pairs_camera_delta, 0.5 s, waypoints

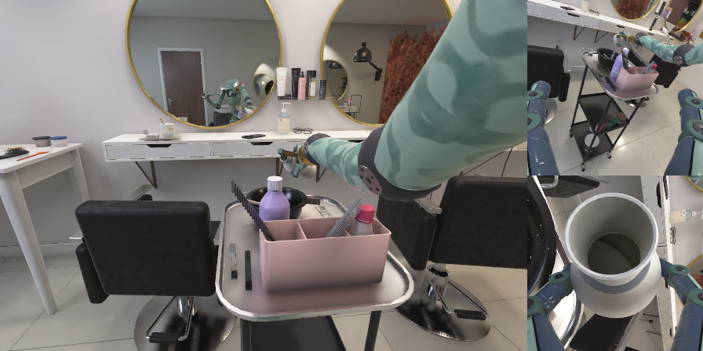R 83 -36 676, -20 11 97, 13 -98 13, 49, tips 0 -30 96, 0 31 97. L -308 20 9, 45 -21 87, 87 -13 -48, 83, tips 0 50 96, 0 -49 97. Camera 1154, 0 -95 -32

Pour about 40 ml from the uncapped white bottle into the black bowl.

R: position x=+2 y=+13 z=+4 rotation rx=+9.8 ry=+4.1 rz=-8.4 grip=-15 thumb thumb_x=+0 thumb_y=+39 thumb_z=-19 index index_x=+0 index_y=-51 index_z=-36 | L: position x=+0 y=+0 z=+0 rotation rx=+0.1 ry=+0.0 rz=+0.0
